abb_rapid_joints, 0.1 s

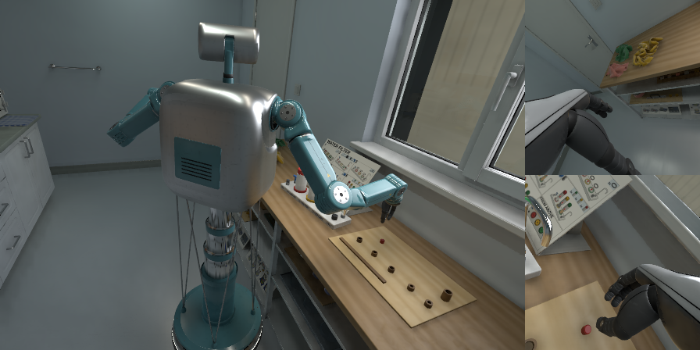R joints -25 37 49 89 56 -60 -19, 257 -647 125, -1 1 -100, 93 -36 -1, 28, tips 15 25 124, 24 69 125, 6 69 125. L joints -22 47 46 124 62 -83 1, 329 482 281, 0 0 -100, -100 0 0, 96, tips 15 12 123, 21 -106 124, 4 -106 125. Torso joints 429. Base. Camera -847 -486 741, 85 31 -43, 38 -92 8
T_ROB_R: MoveAbsJ [-25.0,36.8,48.7,89.4,56.1,-60.1,-18.9], vmax, fine, tool0;
T_ROB_R: g_MoveTo 28.5;
T_ROB_R: Set_thumb [15.3,25.3,124.1];
T_ROB_R: Set_index [23.5,68.7,125.3];
T_ROB_R: Set_middle [6.1,68.8,125.0];
T_ROB_L: MoveAbsJ [-21.9,47.1,45.7,124.4,61.6,-83.0,0.7], vmax, fine, tool0;
T_ROB_L: g_MoveTo 96.0;
T_ROB_L: Set_thumb [15.1,12.0,123.1];
T_ROB_L: Set_index [21.2,-105.6,124.2];
T_ROB_L: Set_middle [4.1,-106.2,125.3];
Set_torso [429.5];
Set_base [0.0,0.0,0.0];

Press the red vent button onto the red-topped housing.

T_ROB_R: MoveAbsJ [-21.7,35.8,45.6,79.7,56.0,-53.5,-24.3], vmax, fine, tool0;
T_ROB_R: g_MoveTo 28.6;
T_ROB_R: Set_thumb [15.0,25.0,124.9];
T_ROB_R: Set_index [23.4,68.5,125.2];
T_ROB_R: Set_middle [6.5,69.1,124.7];
